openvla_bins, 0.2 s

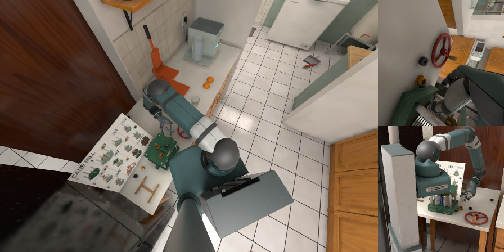R -159 56 910, 0 99 13, 97 -3 24, 23, tips 15 20 125, 15 73 125, 6 44 74. Base. Camera 929, 0 -44 -90

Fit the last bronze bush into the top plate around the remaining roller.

136 133 134 124 161 127 63 128 128 128 128 128 128 128 128 128 128 128 128
